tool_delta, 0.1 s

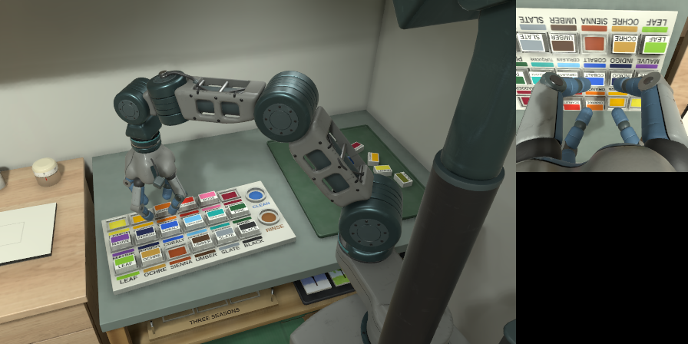R -226 668 739, 0 100 0, -92 0 38, 54, tips 0 -37 158, 37 0 157, 0 37 157, -36 0 157. Base. Camera 774, 0 62 79, 100 0 0

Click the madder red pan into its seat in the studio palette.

R450465498500501496499t500501500i500500500m500499500r500500500 B500500500
